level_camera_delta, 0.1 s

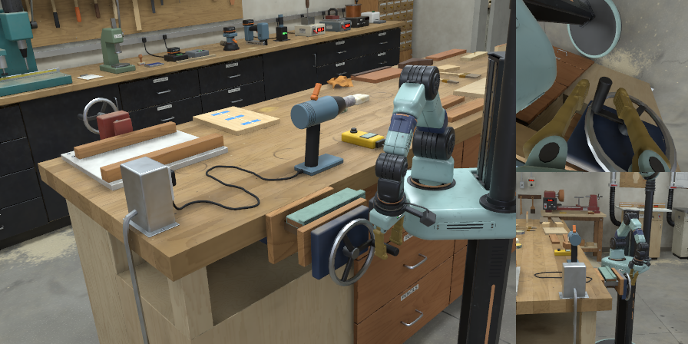R 258 592 985, 7 96 27, -74 23 -63, 42. Camera 1425, -3 37 93, 100 7 0

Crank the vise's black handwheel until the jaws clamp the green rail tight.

R501515505499500500500
